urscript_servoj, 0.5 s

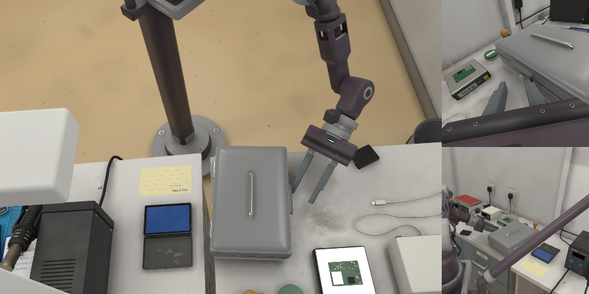R joints -11 88 -10 65 -68 56 -33, 655 -174 50, 14 -86 -49, -99 -16 0, 36. Camera 753 -514 824, -36 35 -87, 74 67 -4
servoj([-0.1983, 1.5371, -0.1781, 1.1382, -1.1840, 0.9818, -0.5802])
rq_move(172)

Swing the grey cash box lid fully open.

servoj([-0.1603, 1.3101, -0.1553, 1.3544, -1.1702, 0.8769, -0.6395])
